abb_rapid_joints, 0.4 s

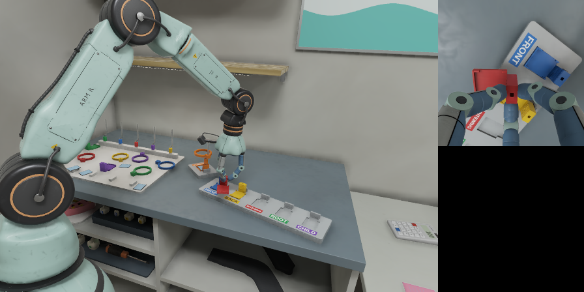R joints 35 22 99 12 54 -29, 394 -259 88, 1 9 -100, 97 -22 -1, 11, tips 0 -12 147, 13 8 147, -11 7 146. Torso joints 236. Base. Camera -365 -470 487, 89 28 -35, 31 -95 4
MoveAbsJ [35.0,21.7,99.3,12.0,54.4,-29.0], vmax, fine, tool0;
g_MoveTo 10.9;
Set_thumb [0.0,-12.5,147.0];
Set_index [12.8,7.9,147.1];
Set_middle [-11.1,6.5,146.1];
Set_torso [235.6];
Set_base [0.0,0.0,0.0];

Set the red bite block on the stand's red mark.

MoveAbsJ [40.4,28.2,89.0,12.3,59.4,-16.3], vmax, fine, tool0;
g_MoveTo 0.0;
Set_thumb [0.0,-4.4,143.2];
Set_index [3.6,-0.7,141.3];
Set_middle [-4.9,2.6,143.0];
